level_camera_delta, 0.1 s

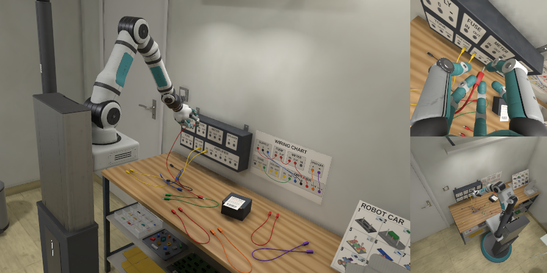R -27 566 1743, 49 73 48, 50 21 -84, 40, tips 0 -36 147, 35 -11 146, 22 30 147, 1 11 145, -7 -10 145. Base. Camera 1688, 3 34 94, 100 -9 0

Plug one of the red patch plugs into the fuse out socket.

R483544529500498498485t500500500i500500500m500500500r497488496l505512496 B500500500
